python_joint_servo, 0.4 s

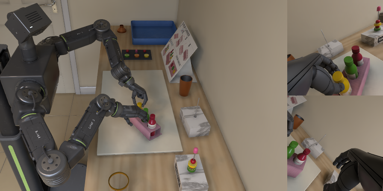R joints 64 66 -62 135 36 -70 60, 502 -192 219, 35 4 -93, 92 18 35, 47, tips 12 9 105, 17 69 105, 4 69 105, -11 70 102, -23 72 92. L joints 102 33 -115 112 48 -48 107, 531 17 137, 1 -36 -93, -100 3 -3, 21, tips 13 -20 105, 20 -54 106, 5 -53 106, -8 -36 47, -18 -35 43. Torso joints 712. Base. Camera 429 -1020 1009, 9 78 -61, 100 -9 3
right.servo_j([1.123, 1.148, -1.075, 2.364, 0.637, -1.213, 1.048])
right.gripper.move(0.047)
right.move_thumb(0.012, 0.009, 0.105)
right.move_index(0.017, 0.069, 0.105)
right.move_middle(0.004, 0.069, 0.105)
right.move_ring(-0.011, 0.070, 0.102)
right.move_little(-0.023, 0.072, 0.092)
left.servo_j([1.780, 0.576, -2.005, 1.961, 0.830, -0.839, 1.864])
left.gripper.move(0.021)
left.move_thumb(0.013, -0.020, 0.105)
left.move_index(0.020, -0.054, 0.106)
left.move_middle(0.005, -0.053, 0.106)
left.move_ring(-0.008, -0.036, 0.047)
left.move_little(-0.018, -0.035, 0.043)
torso.move(0.712)
base.move(0.000, 0.000, 0.000)

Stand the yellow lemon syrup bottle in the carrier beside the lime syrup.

right.servo_j([1.123, 1.148, -1.075, 2.365, 0.637, -1.214, 1.048])
right.move_thumb(0.013, 0.009, 0.105)
right.move_ring(-0.010, 0.070, 0.102)
left.servo_j([1.836, 0.592, -1.986, 1.983, 0.901, -0.856, 1.821])
left.gripper.move(0.041)
left.move_thumb(0.012, -0.014, 0.105)
left.move_index(0.020, -0.063, 0.106)
left.move_middle(0.005, -0.063, 0.105)
left.move_ring(-0.008, -0.035, 0.051)
left.move_little(-0.018, -0.034, 0.046)
